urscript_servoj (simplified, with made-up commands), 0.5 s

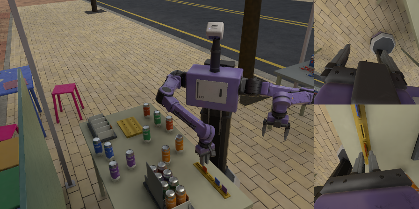R joints 95 1 71 71 76 88 -9, 512 63 79, 0 0 -100, 77 -64 0, 16. L joints 122 98 75 129 -33 -134 82, 351 390 230, 0 0 -100, 0 -100 0, 94. Torso joints 742. Base. Camera 1557 291 1057, -79 -37 -49, -40 92 -6
right: servoj([1.6619, 0.0183, 1.2364, 1.2323, 1.3247, 1.5414, -0.1548])
right: rq_move(211)
left: servoj([2.1370, 1.7089, 1.3020, 2.2511, -0.5792, -2.3380, 1.4376])
left: rq_move(0)
set_torso([0.742])
set_base([0.000, 0.000, 0.0000])

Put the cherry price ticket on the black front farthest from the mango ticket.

right: servoj([1.6428, 0.0074, 1.2324, 1.2168, 1.3174, 1.5196, -0.1461])
set_base([0.000, 0.000, -0.0003])
